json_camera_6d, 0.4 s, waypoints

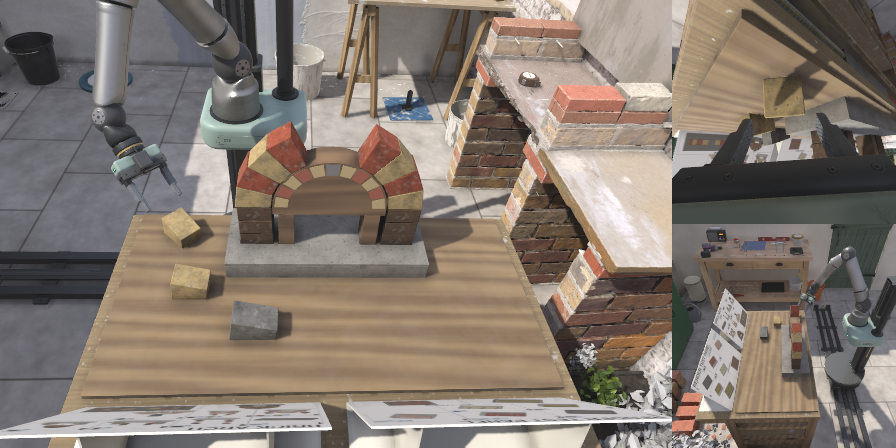R -416 -59 1114, 51 85 14, 67 -49 56, 72. Base. Camera 858, 7 -71 -70
{"arm": {"position": [-0.416, -0.059, 1.114], "rotation": [-0.542, 0.190, 0.818, 0.671, -0.488, 0.558], "gripper": 0.072}, "base": [0.000, 0.000, 0.000]}

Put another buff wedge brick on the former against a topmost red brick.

{"arm": {"position": [-0.373, 0.010, 1.126], "rotation": [-0.547, 0.193, 0.815, 0.664, -0.492, 0.563], "gripper": 0.072}, "base": [0.000, 0.000, 0.000]}
